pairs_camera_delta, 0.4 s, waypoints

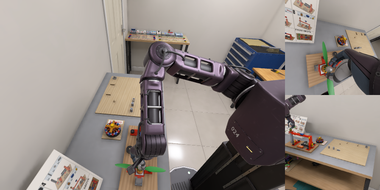R -10 268 505, 16 89 42, -57 -26 78, 21, tips 11 22 104, 20 55 105, 6 56 104, -8 35 49, -18 35 44. Base. Camera 1614, 4 -75 -66

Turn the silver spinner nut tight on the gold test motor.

position x=+0 y=-1 z=-2 rotation rx=+0.2 ry=-3.7 rz=-3.4 grip=+2 thumb thumb_x=+1 thumb_y=+0 thumb_z=+0 index index_x=+0 index_y=+3 index_z=+0 middle middle_x=+0 middle_y=+1 middle_z=+1 ring ring_x=+0 ring_y=-1 ring_z=+3 little little_x=+0 little_y=+0 little_z=+3 | base forward=+0 left=+0 turn_left=+0.0
